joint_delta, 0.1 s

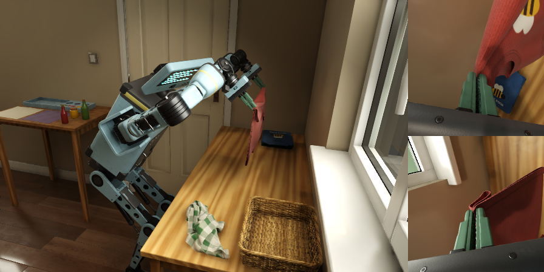R joints 153 27 -81 92 76 -92 -27, 603 -112 1174, 71 0 -70, -70 -2 -71, 4. L joints 153 54 -81 95 81 -87 130, 609 326 1173, 71 0 -71, -71 1 -71, 4. Torso joints 312. Base. Camera 710 -1340 1508, -23 90 -37, 97 26 3

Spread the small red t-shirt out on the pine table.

R500500500500500500499496 L500500500500500500501496
